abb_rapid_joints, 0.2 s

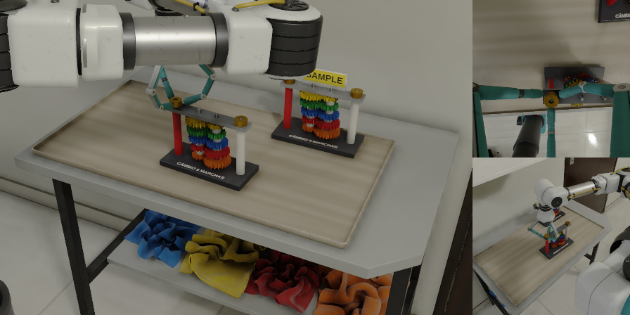R joints 87 48 -88 127 83 -91 -163, 493 -143 124, 0 -1 -100, -47 -88 1, 33, tips 0 -23 167, 19 11 167, -19 11 168. Torso joints 290. Base. Camera -379 -822 739, 71 43 -55, 52 -85 0
MoveAbsJ [87.1,48.0,-88.1,126.8,83.4,-90.6,-163.3], vmax, fine, tool0;
g_MoveTo 32.6;
Set_thumb [0.0,-23.2,167.3];
Set_index [19.3,11.4,167.4];
Set_middle [-19.5,11.2,167.6];
Set_torso [290.3];
Set_base [0.0,0.0,0.0];

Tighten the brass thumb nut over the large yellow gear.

MoveAbsJ [87.2,48.1,-88.2,126.9,83.4,-90.5,-164.6], vmax, fine, tool0;
g_MoveTo 32.7;
Set_index [19.3,11.5,167.3];
Set_middle [-19.2,11.2,167.4];
Set_base [0.0,0.1,0.0];
